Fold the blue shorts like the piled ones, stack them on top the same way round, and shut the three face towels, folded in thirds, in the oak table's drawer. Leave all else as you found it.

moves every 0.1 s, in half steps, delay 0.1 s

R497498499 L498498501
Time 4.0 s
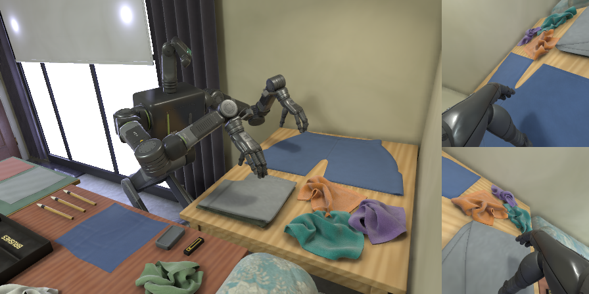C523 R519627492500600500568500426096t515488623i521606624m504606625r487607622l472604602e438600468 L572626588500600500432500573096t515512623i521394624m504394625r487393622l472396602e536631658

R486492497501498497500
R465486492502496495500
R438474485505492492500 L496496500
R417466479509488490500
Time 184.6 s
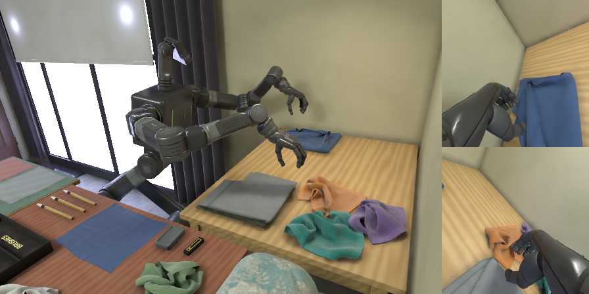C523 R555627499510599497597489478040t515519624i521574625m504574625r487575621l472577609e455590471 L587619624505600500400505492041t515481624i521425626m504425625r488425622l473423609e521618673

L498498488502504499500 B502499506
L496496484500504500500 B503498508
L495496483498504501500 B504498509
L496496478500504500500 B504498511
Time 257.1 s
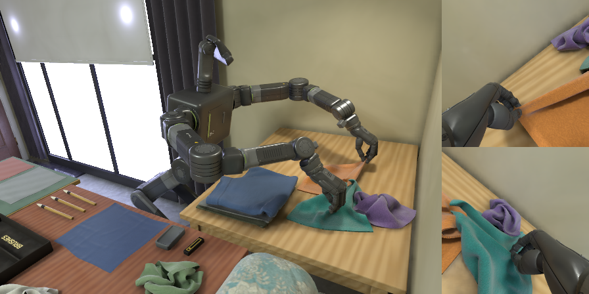C523 R581648459503600499587497450000t518555619i524562627m504545620r488550622l472552610e482597448 L637645533499600499415500552000t519454622i522440627m504447624r487451622l473449610e586588620

hold
hold
Rt503521485i497469486m500499499r500499500
Rm500498499r500498500l500499500
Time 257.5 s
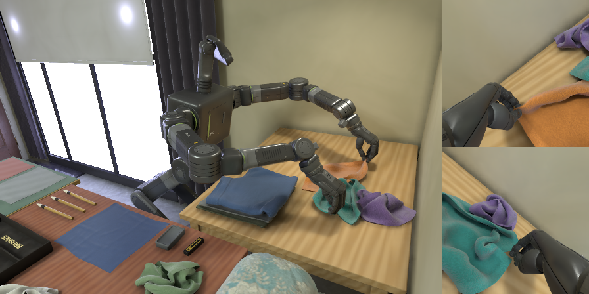C523 R580648457502600499586497449000t515559617i522560627m504544620r488550622l472552610e481597447 L638645535500600500414500551000t519454622i521440627m504447624r487451622l473449610e586588621

hold
R498498501t506521486l500499500 L498498501
R496498495r500503500l500502500 L500498506
R493498494r500503500 L503498507
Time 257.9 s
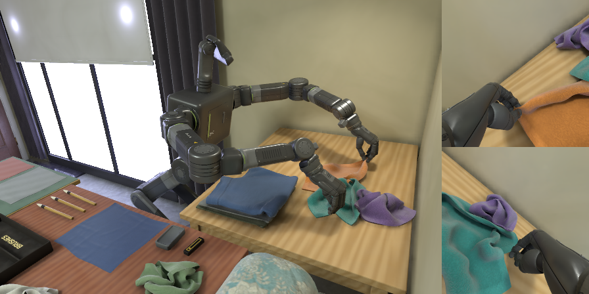C523 R580648457502600498586497449000t514560617i522556626m504544620r488549622l472551610e481597447 L638645535500600500414500551000t519454622i521440627m504447624r487451622l473449610e586588621

Rt506519486i497475488
Rt504513491i498479492m501500501 L499496503
Rt503505496i499484495m500502502
Rt501498499i501488497m500505503
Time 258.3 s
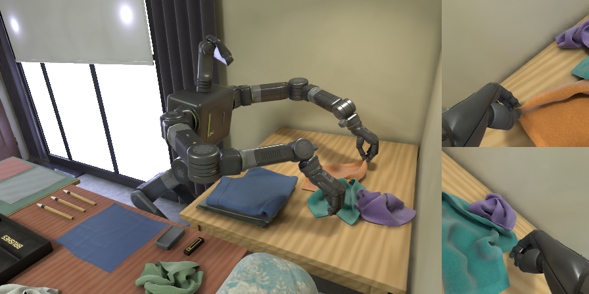C523 R579649456502600498586497449000t514560617i520557627m504543620r488551622l472553610e480597447 L639645536500600500414500551000t519454622i521440627m504447624r487451622l473449610e586589621

R498496501t500493501i501491498m499508505
R498480501499498498500t499491502i498495499m499509504r500501500l500501500
R500456500499498496500t498486503i499498499m499510504r500502500l500503500
R504430500498496494500t497477505i499506501m499516505r500509500l500507500
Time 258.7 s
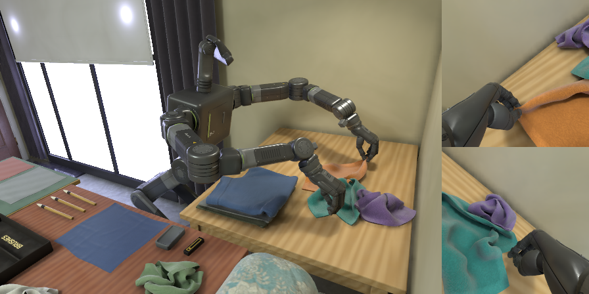C523 R580645456503600498587496450000t515555616i525554627m505543619r488552622l472554610e480595447 L639645536500600500414500551000t519454622i521440627m504447624r487451622l473449610e586588621

R508418499497494493500t497481505i500507501m499513506r500504500l500504500
R516428498497492493500t496478505i500508502m499514506r500507500l500506500
R523448498497492493500t496487503i501508501m499510504r500502500l500503500
R543468500495492493500t499490501i500510502m500510501r500507500l500507500
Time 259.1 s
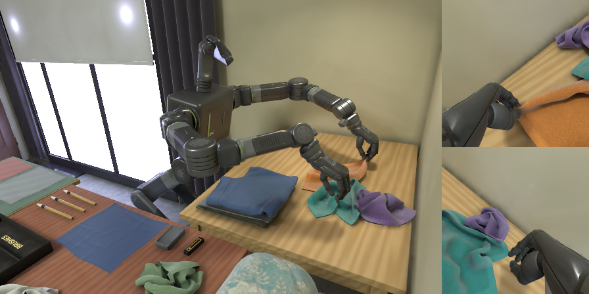C523 R582633456507600497588492453007t513535621i524559628m504556624r488559622l472560610e480591447 L639645536500600500414500551000t519454622i521440627m504447624r487451622l473449610e586588621

R563476501495492493500t501498501i499507501m500504501r500502500l500502500
R582484502497492493500t501494501i499508500m500507500r500506500l500506500
R595486502497492493500t501500501i499500498m500501500r500501500l500501500
R596490503497494493500t501495501i499507499m500506500r500506500l500506500
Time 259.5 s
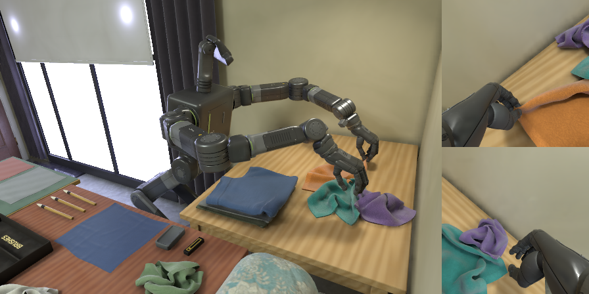C523 R598629455512599495590487459021t513528622i523565629m503564625r488565622l472566610e492590453 L639645536500600500414500551000t519454622i521440627m504447624r487451622l473449610e586588621

R592492505497494493500t501495501i499508499m500505500r500505500l501505500
R580508507496494491500t501496501i499505498
R567526506496494491500t501498501
R551542504495494493500
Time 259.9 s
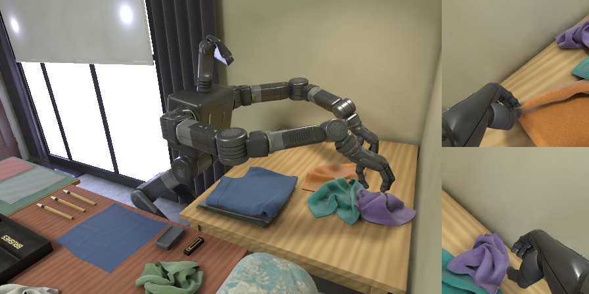C523 R614631456517598494591482463030t514524623i522570626m503569625r488569622l473571610e504592463 L639645536500600500414500551000t519454622i521440627m504447624r487451622l473449610e586588622

R537544503498494494500t501500501m501500500
R520530503
hold
R498500501
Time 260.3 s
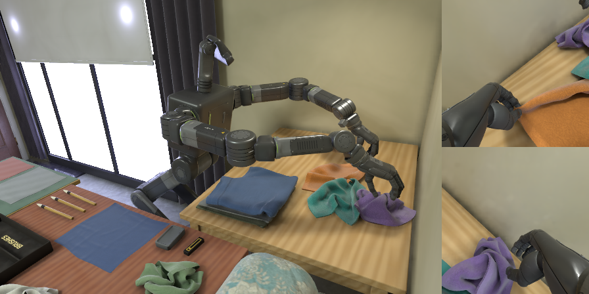C523 R620637457519598493592480466031t515524624i521570626m504569625r488570622l473571610e509595468 L639645536500600500414500551000t519454622i521440627m504447624r487451622l473449610e586588622

hold
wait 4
R496496500
hold
hold
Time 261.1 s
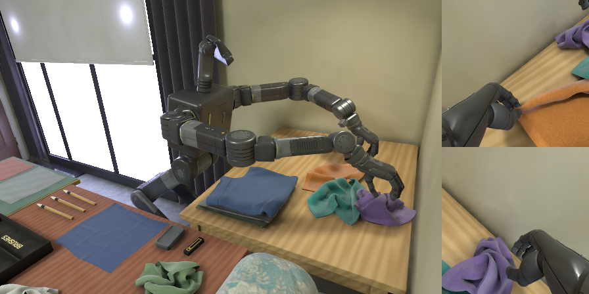C523 R620637457519598493592480466031t515524624i521570626m504569625r488570622l473571610e509596468 L639645536500600500414500551000t519454622i521440627m504447624r487451622l473449610e586588622

hold
R498506501
R498514501
R498526501
R498532501
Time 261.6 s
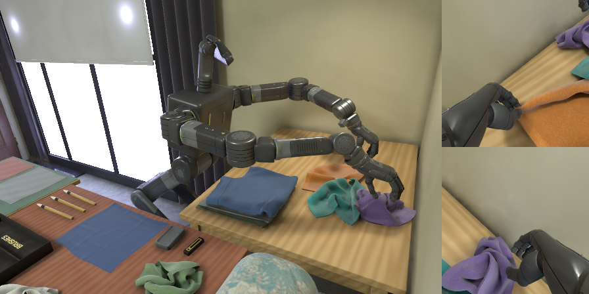C523 R620639457519598493592480466031t515524624i521570626m504569625r488570622l473571610e509596468 L639645536500600500414500551000t519454622i521440627m504447624r487451622l473449610e586588622

R498536501
R498536501
R498534501
R498536501
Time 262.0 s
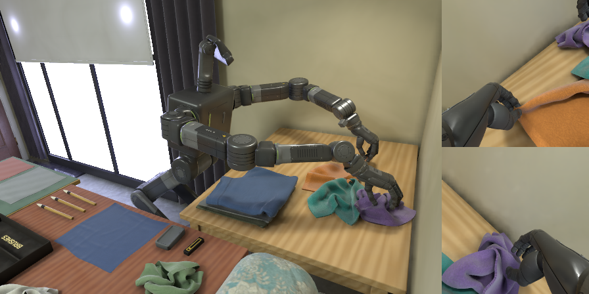C523 R620647457519598493592480466030t515524624i521570626m504569625r488570622l473571610e509600469 L639645536500600500414500551000t519454622i521440627m504447624r487451622l473449610e586588622

R498528501
R497524499
R497520499
hold
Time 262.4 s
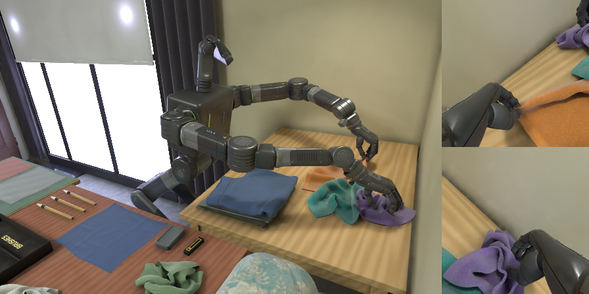C523 R620650457520598493592479466029t515526624i521570626m504569625r488570622l473571610e510602470 L639645537500600500414500551000t519454622i521440627m504447624r487451622l473449610e586588621

hold
L500498506500498500500
Rt500497501 L502498516500496500500
L503496529500492500500
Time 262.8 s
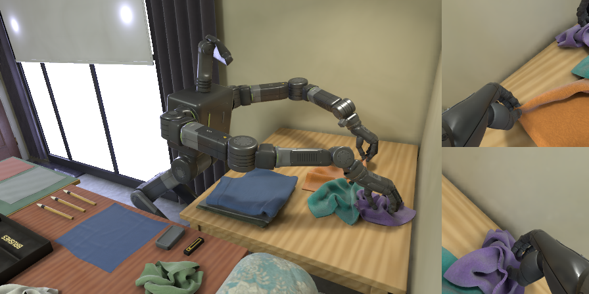C523 R620650457519598493592480466028t515526624i521570626m504569625r488570622l473571610e510602470 L639645538500600500413500550000t519454622i521440627m504447624r487451622l473449610e586589622

Rt499496501 L503496535500490500500
L503496540500488500500
L503498542500488500500
Rt500495502 L503498540500490500500
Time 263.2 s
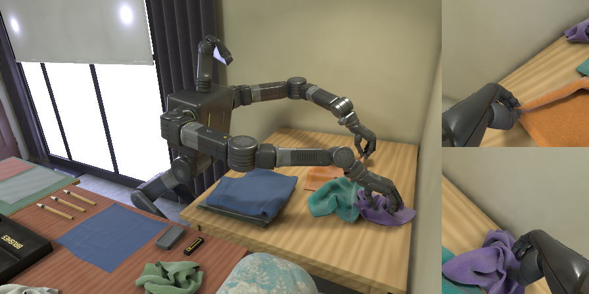C523 R620650457519598493592480466029t515526624i521570626m504569625r488570622l473571610e510602470 L640645545500600500410500544000t518454622i521440627m504447624r487451622l473449610e585589628

L503496540502490499500
L501496540502490499500
Rt500495501 L501498540502488499500
L499498541500490500500
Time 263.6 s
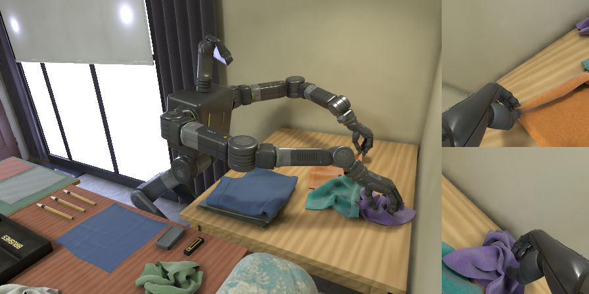C523 R620650457519598493592480466029t515526625i521570626m504569625r488570622l473571610e510602470 L640645553500600500407500538000t518454622i521440627m504447624r487451622l473449610e584589634

Rt500494501 L499498541500490500500e493492531
L499496541500490500500
L498498539500488500500
Rt499493501 L497498542500488500500
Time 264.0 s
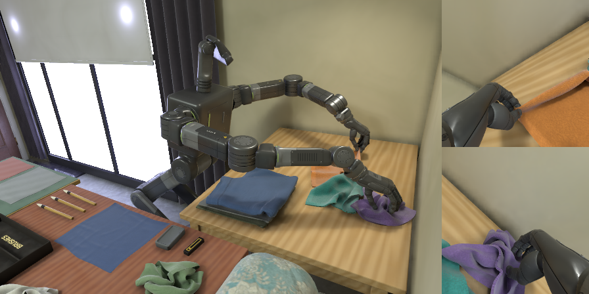C523 R621650457519598494592480466029t516526625i521570626m504569625r488570622l473571610e510602470 L640645560500600500405500532000t518454622i521440627m504447624r487451622l473449610e583588639

L497498542502490499500
Rt497493500 L497496537502492499500
L498498529502492499500
Rt494493500 L498498518
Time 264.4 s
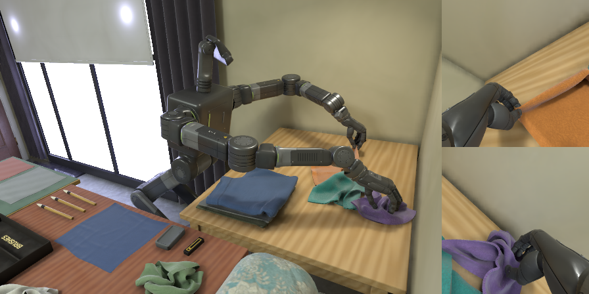C523 R621650458519598494592480466029t519525624i521570626m504569625r488570622l473571610e510602470 L639645566500600500404500527000t519454622i522440627m504447624r487451622l473449610e581588644

Rt493493501 L500498511
Rt492493501
Rt493495501i500498500r500499500l500499500
Rt496502500i499496499m500499500r500494500l500494500
Rt497507499i499494499m500497500
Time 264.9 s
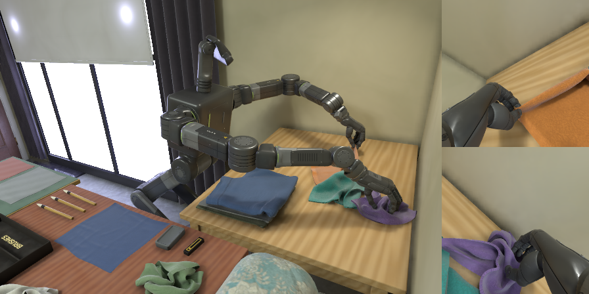C523 R621650458520598494592480466029t518525624i521569626m504569625r488569622l473571610e510602470 L639645568500600500403500525000t519454622i522440627m504447624r487451622l473449610e581588646

Rt497507499r500495500
Rt496502500r500497500l500498499
Rm500498500r500497500l500497499
Rt499498501r500497500
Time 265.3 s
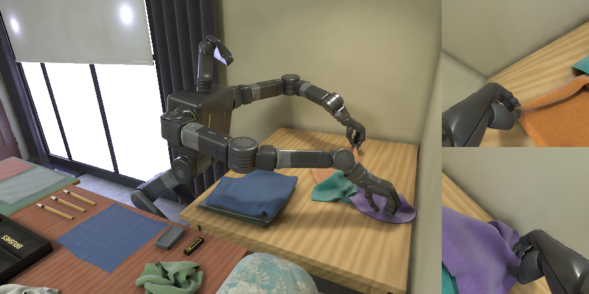C523 R621653457519598494592480466018t516532623i520564625m504566625r488562622l473565609e510603470 L640645569500600500403500525000t518454622i521440627m504447624r487451622l473449610e581588646

Rt499495501i501504501m500502500r500503500l499503500
Rt499494501i501506501m500504500r500509500l500509500
hold
Rt500497500
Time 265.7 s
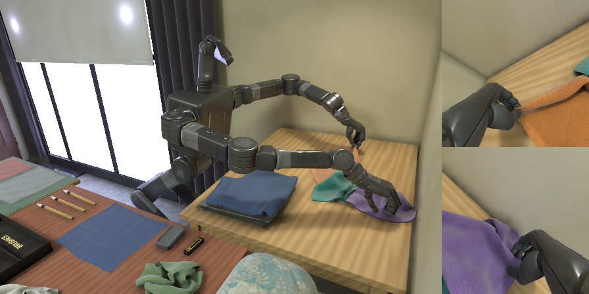C523 R620652457519598493592480466025t515527624i521567625m504567625r488565622l472567609e510603470 L640645569500600500403500525000t518454622i521440627m504447624r487451622l473449610e581588646

hold
R496494501t500497500i500502500m500502500r500502500l500502500 L497498497
R497484503 L495498487
R497470503t500496500i500503500m500503500r500503500l500503500 L493498481
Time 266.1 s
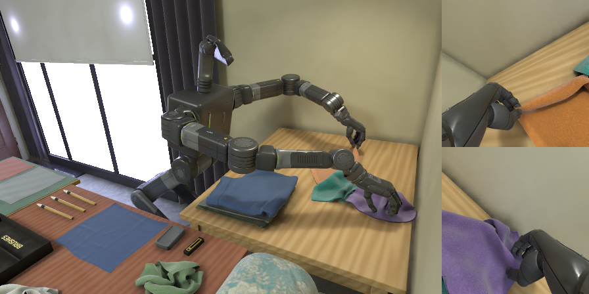C523 R620652457519598493592480466031t515524624i521570626m504570625r487571622l473573609e510603470 L640645568500600500403500525000t518454622i521440627m504447624r487451622l473449610e581588646

R497456503501500502500t500496500i500504500m500504500r500504500l500504500 L494498485
R494446502501500504500 L495498493500500500500
R491438505502500506500t500495500i500505500m500505500r500505500l500505500
R488438507502500506500t501497500i500502500m500503500r500503500l500503500
